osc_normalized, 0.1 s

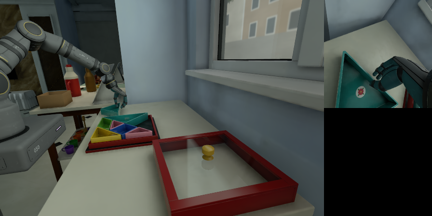R 392 391 841, -23 0 -97, 97 -1 -23, 12, tips 13 27 105, 18 51 106, 4 51 105. Base. Camera 482 -536 1089, 16 94 -29, 98 -18 -5

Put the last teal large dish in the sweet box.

[-0.003, -0.002, -0.004, 0.000, 0.000, 0.000, 0.95, 0.000, 0.015, 0.000, 0.000, -0.026, 0.001, 0.000, -0.016, 0.001, 0.000, 0.000, 0.000]
